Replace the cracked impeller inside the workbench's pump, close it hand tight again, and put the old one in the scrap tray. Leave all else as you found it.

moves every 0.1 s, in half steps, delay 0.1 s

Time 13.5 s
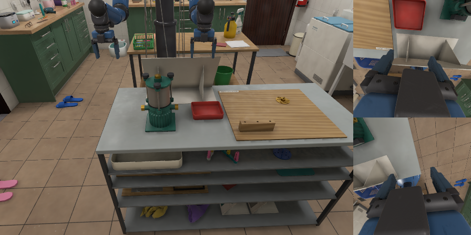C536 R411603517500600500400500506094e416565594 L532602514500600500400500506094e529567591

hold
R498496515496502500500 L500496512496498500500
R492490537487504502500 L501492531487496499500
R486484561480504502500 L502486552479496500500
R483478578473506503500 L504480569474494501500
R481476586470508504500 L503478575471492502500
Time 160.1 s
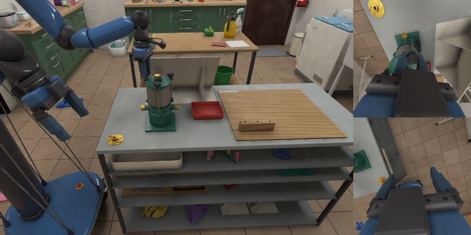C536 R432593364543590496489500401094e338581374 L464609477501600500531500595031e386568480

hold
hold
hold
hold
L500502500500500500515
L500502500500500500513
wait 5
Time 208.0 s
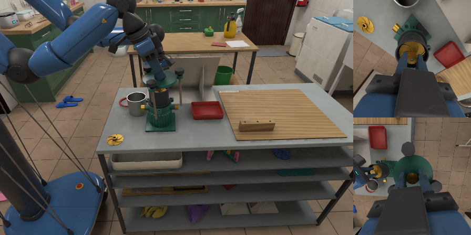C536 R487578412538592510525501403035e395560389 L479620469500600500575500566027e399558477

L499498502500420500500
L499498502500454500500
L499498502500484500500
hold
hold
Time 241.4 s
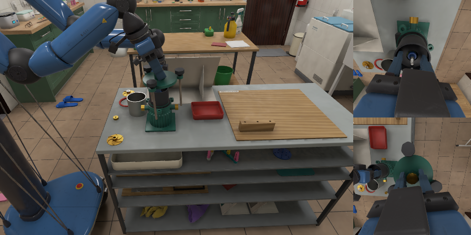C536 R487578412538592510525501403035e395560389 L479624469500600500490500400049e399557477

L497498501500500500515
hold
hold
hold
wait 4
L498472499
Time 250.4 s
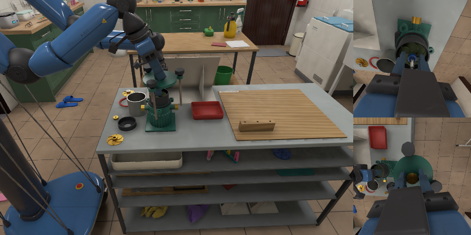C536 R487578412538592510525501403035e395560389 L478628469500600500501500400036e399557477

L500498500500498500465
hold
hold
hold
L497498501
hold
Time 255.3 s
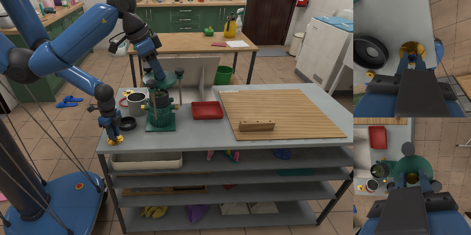C536 R487578412538592510525501403035e395560389 L427668437500600500454500411023e362577470

hold
L497500501500500500515
L497500501500500500513
hold
hold
hold
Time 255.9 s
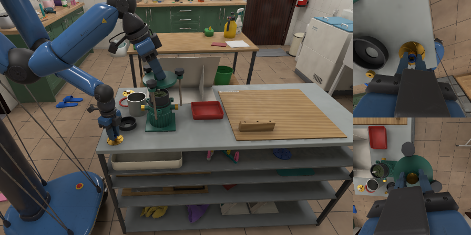C536 R487579412538592510525501403035e395560389 L427668437500600500454500411024e362577470

hold
hold
hold
L503470502
L509442505
L522428515
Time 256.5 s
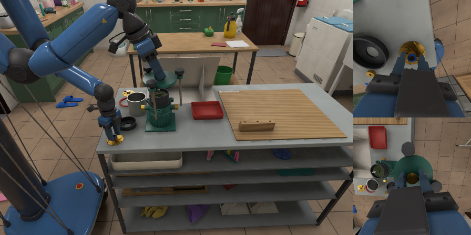C536 R487579412538592510525501403035e395560389 L427666437500600500454500411036e361577471

L535424523
L546422529
L549422531
L551422532
L550424533
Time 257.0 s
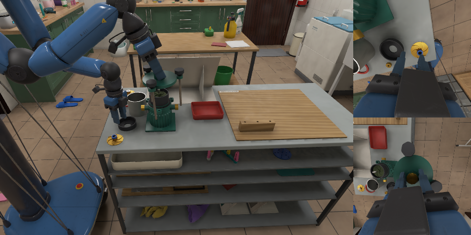C536 R487578412538592510525501403035e395560389 L437645443500600500454500411036e363577472

L554428535
L557432537
L562436540
L566442542
L567448543
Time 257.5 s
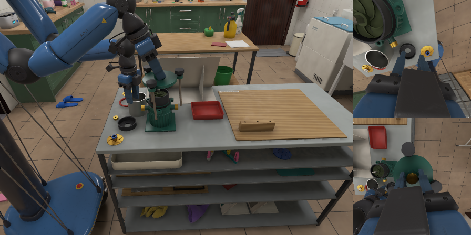C536 R487578412538592510525501403035e395560389 L453626453500600500454500411036e376572473

L569452544500502500500
L571458545
L569462544
L555470536
L540480527
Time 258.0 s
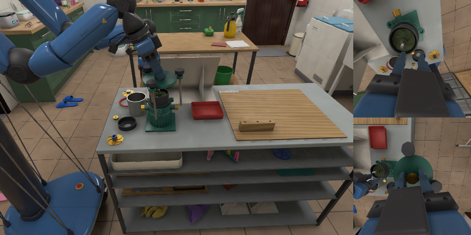C536 R487578412538592510525501403035e395560389 L473614466499600500453499412036e394562476

L520490514
hold
L498498499501500498500
hold
hold
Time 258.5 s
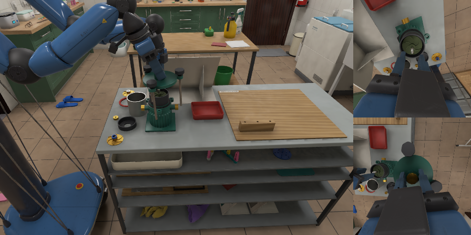C536 R487579412538592510525501403035e395560389 L479611469500600500453500411036e399557477

hold
L497520501
L497544501
L497554501
L498552499
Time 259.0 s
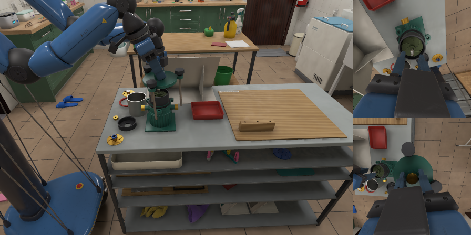C536 R487578412538592510525501403035e395560389 L478616469500600500453500411036e399558477

L498546499
L497536501
L499526502
L499520502
L498510499
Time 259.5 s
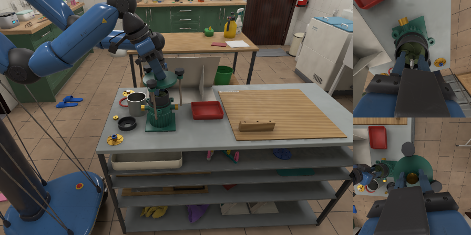C536 R487578412538592510525501403035e395560389 L478628469500600500453500412036e400557477

hold
hold
hold
L499498502500500500464
hold
hold
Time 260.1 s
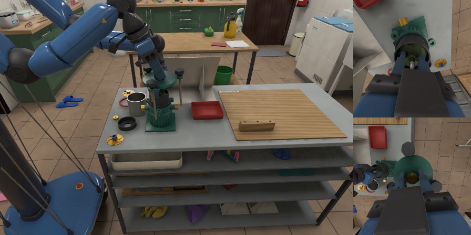C536 R487578412538592510525501403035e395560389 L478630469500600500453500412036e400556477

L498498499
hold
hold
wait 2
L498472499
L498444499
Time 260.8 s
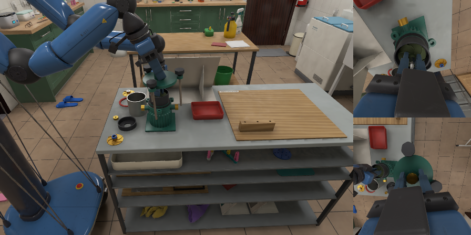C536 R487579412538592510525501403035e395560389 L478629469500600500453500412021e400556477

L497432501
L497434501
L497448501
L498464499
L495478497
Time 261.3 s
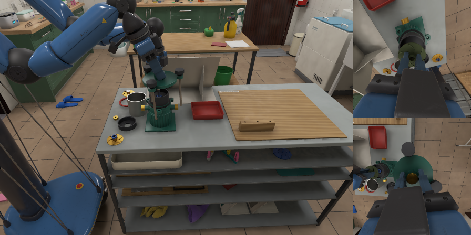C536 R487578412538592510525501403035e395560389 L478613469500600500453500411021e398558477

L489486491
L475492483500498500500
L465496473500496500500
L447506456500496500500
L433516443500494500500
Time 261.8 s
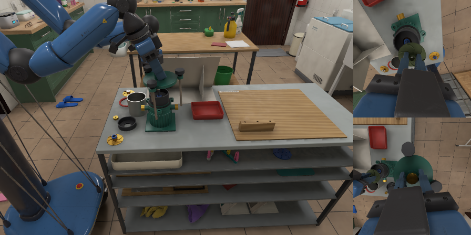C536 R487579412538592510525501403035e395560389 L473611464500600500455500411021e395561475

L433538443500492500500
L441558446499492497500
L449572452498494499500
L453578457500494500500
L457580459500494500500
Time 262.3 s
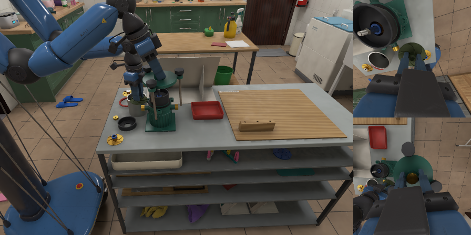C536 R487578412538592510525501403035e395560389 L457626450501600500461500408021e380570471

L460578461499496502500
L467562469499498502500
L473544478500498500500
L485522489
L495504497
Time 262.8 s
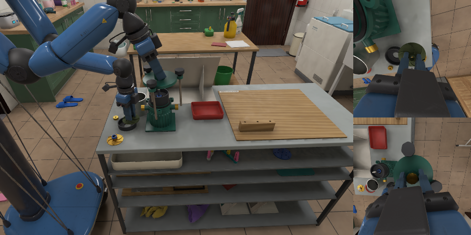C536 R487578412538592510525501403035e395560389 L448644441500600501464500407021e374572469

hold
hold
R497500501 L500502500
R497512501e500518500 L498514499e500518500
R496528500e500536500 L497530501e499536502
R498540499e500544500 L497544501e500544500
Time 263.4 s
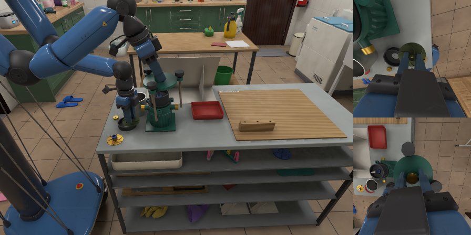C536 R487582412538592510525501403035e395561389 L448647441500600500464500407021e374574469

R500546500e497544501 L500550500e503540499
R498544499e497542501 L500546500e503540499
R497536501e500540500 L500538500e500540500
R497526501e502538501 L497532501e497542501
R497514501e505532503 L497520501e496538502
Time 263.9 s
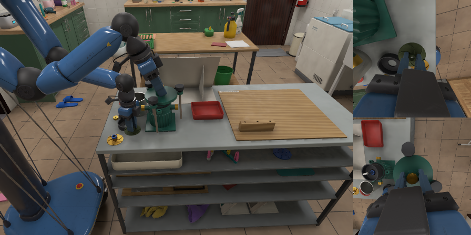C536 R487594412538592510525501403035e395573388 L448660441500600500464500407021e374585469

hold
hold
hold
R496498500
hold
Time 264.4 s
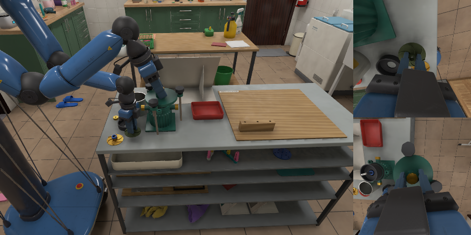C536 R487596412538592510525500403035e395577389 L448662441500600500464500407021e374590469

hold
L498520499
L497542501
L497540501
L497526501
L498512499
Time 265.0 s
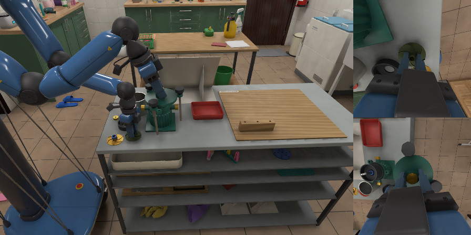C536 R487596412538592510525501403035e395577389 L448669441500600500464500407021e375589468

hold
hold
hold
L498500499500500500515
hold
hold
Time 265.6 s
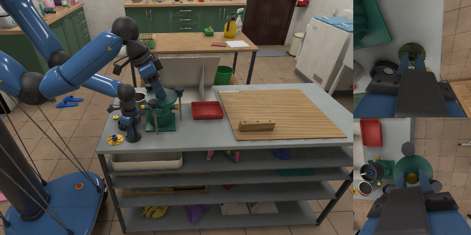C536 R487596412538592510525501403035e395577389 L448670441500600500464500407021e376589468

L499500502
hold
hold
hold
L497482498
L494466499
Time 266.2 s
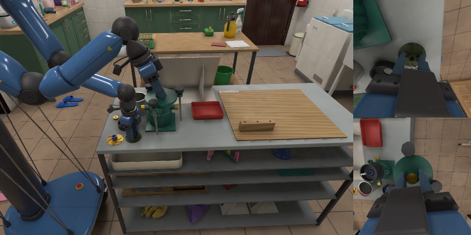C536 R487596412538592510525501403035e395577389 L448670441500600500464500407036e376589468

L486464497
L475470495
L465476493
L454482492500502500500
L441482489
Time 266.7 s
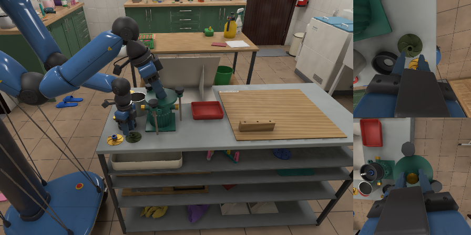C536 R487596412538592510525501403035e395577389 L443662440500600500464500407036e369592469

L432480486500502500500
L438484487
L454488492500502500500
L477494496
L494498499
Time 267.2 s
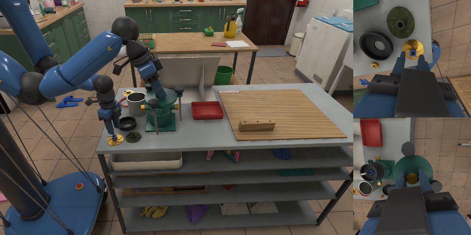C536 R487596412538592510525501403035e395577389 L428658437501600500462500407036e356596473

hold
hold
hold
L497498501
hold
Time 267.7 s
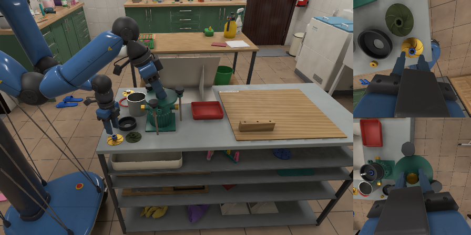C536 R487596412538592510525501403035e395577389 L427658436500600500462500407036e356596473

hold
hold
L500522500
L497544501
L497546501
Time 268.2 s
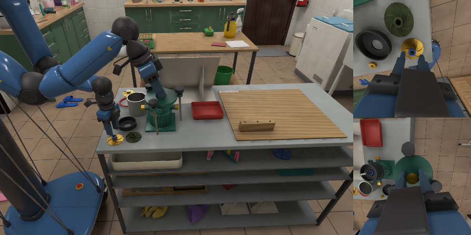C536 R487596412538592510525501403035e395577389 L427661437500600500462500407036e356596473

L500538500
L500530500
L497522501
L497510501
hold
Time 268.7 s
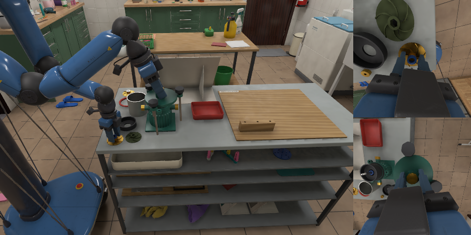C536 R487596412538592510525501403035e395577389 L427670437500600500462500407036e357596473

hold
L498498499499500502464
hold
hold
hold
hold
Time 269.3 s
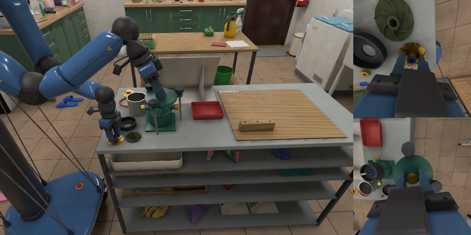C536 R487596412538592510525501403035e395577389 L427670437499600500462500407036e357596472

hold
hold
hold
L500474500
L500446500
L502436504501500498500
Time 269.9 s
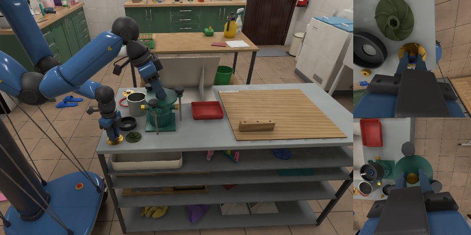C536 R487596412538592510525501403035e395577389 L427668437499600500462500407024e357596473

L507434511499498497500
L522426522497496494500
L535422532497492489500
L543422538496490486500
L543420541496492486500
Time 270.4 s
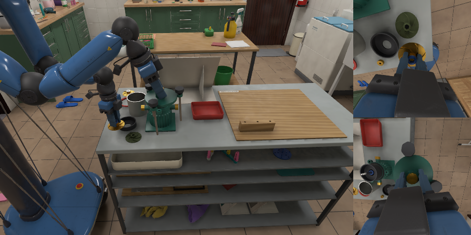C536 R487596412538592510525501403035e395577389 L432649441505600498465500406024e356597474

L544420539496492486500
L548420537496490486500
L550422533497488489500
L555424529498488492500
L564432525499486497500
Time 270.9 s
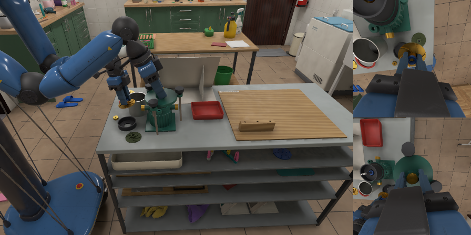C536 R487596412538592510525501403035e395577389 L445627452517598495474500403024e362595475

L570442522498482503500
L575454527499482506500
L577468535501482510500
L574478545502482517500
L567484548504482521500
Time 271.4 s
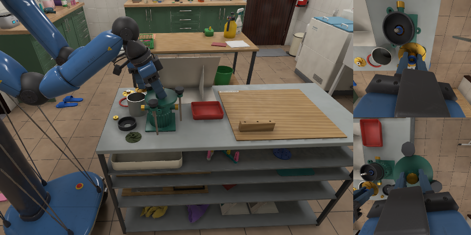C536 R487596412538592510525501403035e395578389 L465613460514599497490498401024e384586474

L555488541503486518500
L539492532503490511500
L518494517
L502496504500500500500
hold
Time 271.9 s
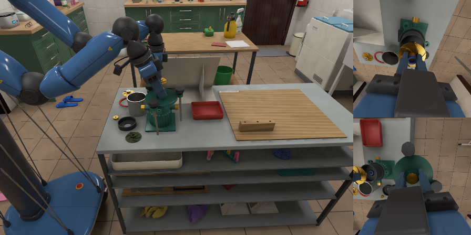C536 R487596412538592510525501403035e395577389 L479611469500600500502500400024e401573476

hold
hold
hold
L500518500
L497538501
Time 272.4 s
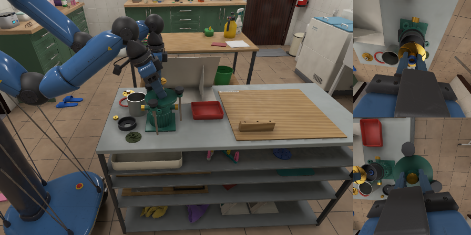C536 R487596412538592510525501403035e395577389 L478611469500600500501500400024e401573476

L497546501
L497546501
L497544501
L499540502
L500534500
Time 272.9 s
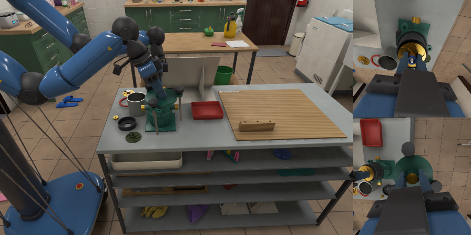C536 R487596412538592510525501403035e395577389 L478624469500600500501500400024e399574477

L500526500
L497512501
hold
hold
L497500501500500500514
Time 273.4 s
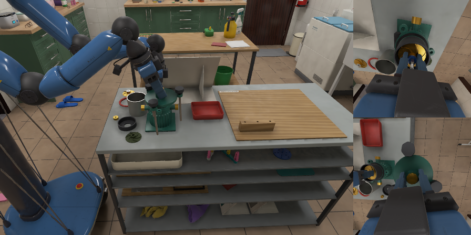C536 R487596412538592510525501403035e395577389 L479630469500600500501500400024e399575477

L497500501500500500512
hold
hold
L500498500
hold
hold
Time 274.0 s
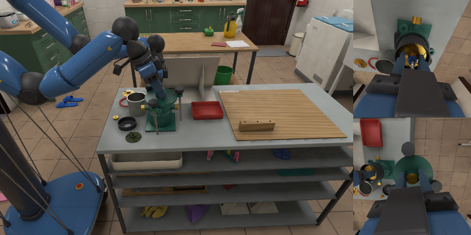C536 R487596412538592510525501403035e395577389 L478630469500600500501500400036e399575477

hold
L498470499
L498442499
L497432501
L497436501
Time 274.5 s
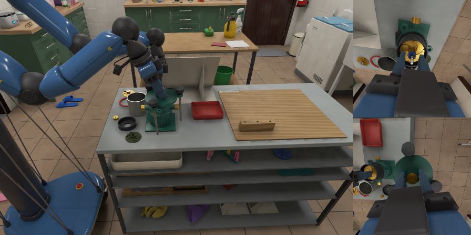C536 R487596412538592510525501403035e395577389 L479624469500600500501500400036e399575477

L497452501
L497470501500500500513
L493484500
L488492497501502503500
L479504497501504503500
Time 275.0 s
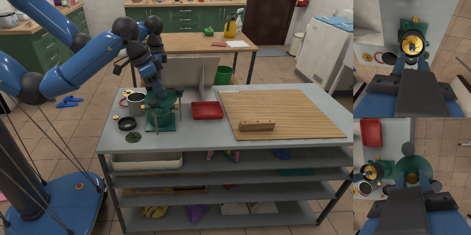C536 R487596412538592510525501403035e395577389 L478612469500600500501500400036e400574477

L474512497500506500500
L456526496500510500500
L439542493499514502500
L432556491499514502500
L432566491502510501500
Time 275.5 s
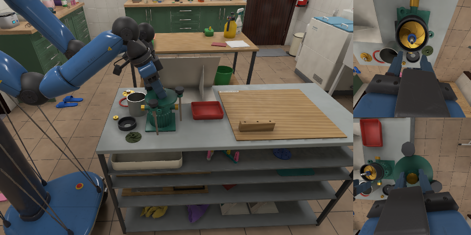C536 R487596412538592510525501403035e395577389 L466620468499600500492500400049e392581476

L432572491500508500500
L436574491498508499500
L438574492500506500500
L439574490501506498500
L439576490
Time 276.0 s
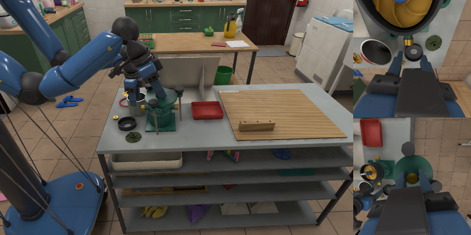C536 R487596412538592510525501403035e395577389 L449640465499600500484500401049e373592477

L443572490498504499500
L456556493500504500500
L468538495500504500500
L483520497
hold
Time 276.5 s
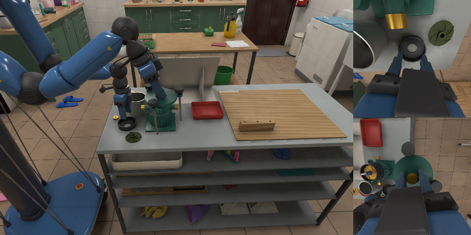C536 R487596412538592510525501403035e395577389 L437656463499600500480500402049e359596478

hold
L497498501
hold
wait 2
L499522502
L499544502
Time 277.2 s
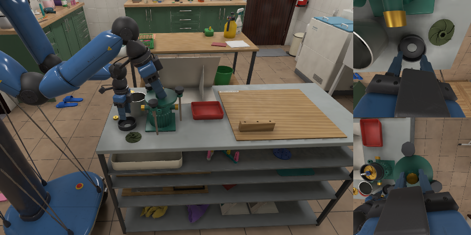C536 R487596412538592510525501403035e395577389 L437657463500600500480500402049e358596478

L497544501
L498536499
L498528499
L500520500
L500510500
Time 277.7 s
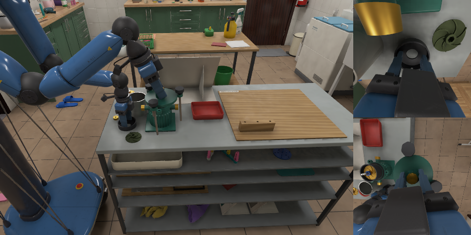C536 R487596412538592510525501403035e395577389 L436668463499600500480500402049e359596478

hold
hold
L497498501501500498515
hold
hold
hold
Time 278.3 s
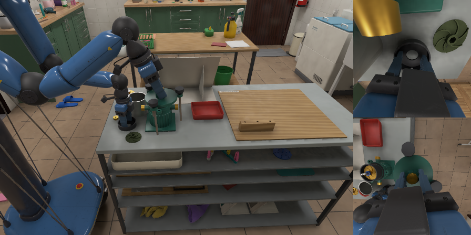C536 R487596412538592510525501403035e395577389 L436669463500600500480500402049e359596478

hold
hold
hold
hold
L500472500
L500444500
